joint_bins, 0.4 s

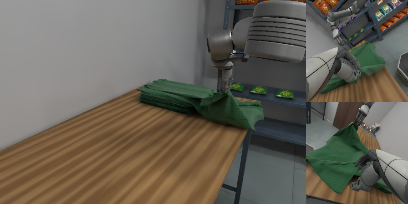R joints 55 62 -39 101 107 -75 -40, 631 -241 151, 0 4 -100, 10 99 4, 52, tips 13 17 134, 25 85 136, 6 85 135, -11 86 132. L joints 81 79 -76 132 109 -41 -19, 509 156 182, 1 -7 -100, -15 99 -7, 0, tips 18 -48 132, 26 -62 135, 6 -61 134, -11 -56 131. Torso joints 661. Base. Camera 234 1051 475, 53 -76 -36, -82 -57 0

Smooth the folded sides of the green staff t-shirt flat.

125 131 128 131 125 132 132 124 128 129 128 128 127 128 128 127 128 128 127 128 138 110 128 127 113 127 156 0 128 128 128 128 128 128 128 128 128 128 128 128 128 128 128 128
